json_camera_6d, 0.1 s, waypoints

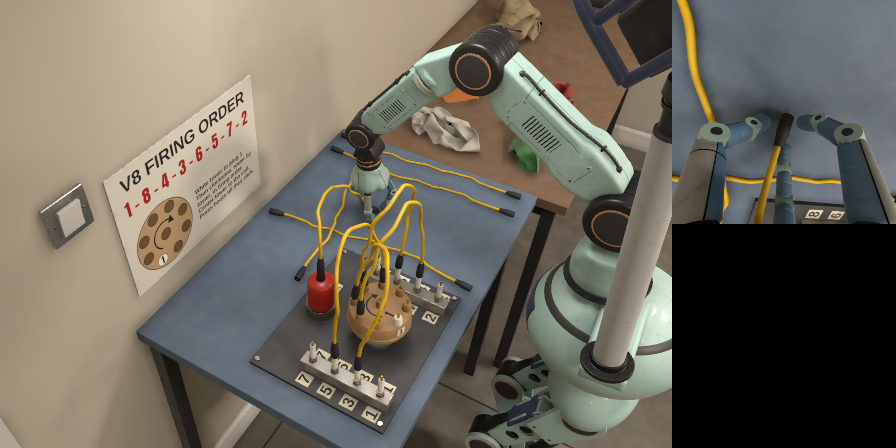R 95 -41 1585, 12 69 72, 72 44 -53, 36, tips 0 -26 146, 22 13 146, -23 13 146. Base. Camera 1904, 1 -73 -69
{"arm": {"position": [0.095, -0.041, 1.585], "rotation": [0.680, -0.582, 0.446, 0.724, 0.438, -0.533], "gripper": 0.036, "thumb": [0.000, -0.026, 0.146], "index": [0.022, 0.013, 0.146], "middle": [-0.023, 0.013, 0.146]}, "base": [0.000, 0.000, 0.000]}

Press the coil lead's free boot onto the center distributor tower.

{"arm": {"position": [0.094, -0.042, 1.584], "rotation": [0.680, -0.582, 0.446, 0.724, 0.438, -0.533], "gripper": 0.027, "thumb": [0.000, -0.022, 0.146], "index": [0.018, 0.010, 0.146], "middle": [-0.019, 0.011, 0.146]}, "base": [0.000, -0.001, 0.000]}
